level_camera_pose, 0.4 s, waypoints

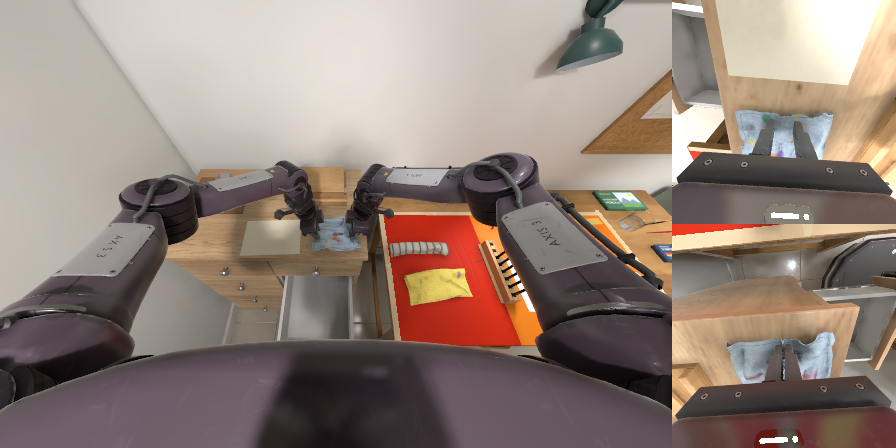R 60 703 432, -19 98 0, 1 0 -100, 2. L -69 695 427, 19 98 1, -2 0 100, 26. Base. Head 0 56. Camera 1618, 0 83 56, 100 0 0
R515676358481598500501500400002 L483674357519598501498500600026 B500500500 E500500

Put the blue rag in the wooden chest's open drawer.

R515676358482598500501500400002 L483675357519598501497500600026 E499500
